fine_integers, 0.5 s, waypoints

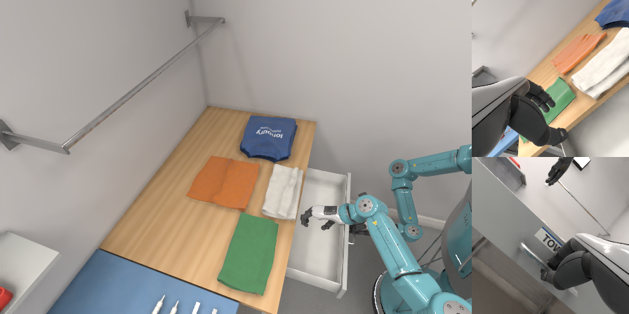R 469 -58 681, 69 1 -72, 72 0 69, 0, tips 16 44 123, 21 51 125, 5 48 123. L 653 115 927, 14 0 -99, -99 1 -14, 44, tips 15 -17 124, 21 -76 125, 4 -76 125. Base. Camera 724 631 1730, 28 -66 -69, -94 -33 -6
46867,-5796,68109,17729,17842,7159,0,1597,4390,12292,2082,5124,12504,517,4831,12256,65262,11493,92719,-21444,21593,-1523,4394,1539,-1731,12441,2123,-7606,12533,410,-7644,12511,0,0,0

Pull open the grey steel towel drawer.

44079,-5966,68287,17927,18089,6862,0,2135,7391,10628,1891,2427,10989,506,4240,11872,65196,11474,92802,-21438,21584,-1530,4388,1526,-1682,12437,2103,-7647,12528,403,-7667,12518,13,-6,-1
